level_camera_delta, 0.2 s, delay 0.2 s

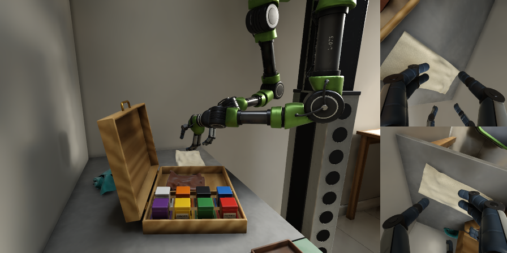R 61 300 1028, -44 90 3, 55 29 -78, 56, tips 0 -37 146, 12 36 146, -12 36 147. L -20 281 911, -43 82 39, -51 -57 64, 56, tips 0 37 146, 12 -36 147, -12 -36 147. Base. Camera 399, 0 22 98, 100 0 0

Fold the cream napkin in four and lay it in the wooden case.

R491511467479523494504t500498500i500502500m500502500 L484520519478530488504t500502500i500497500m500498500 B500500500
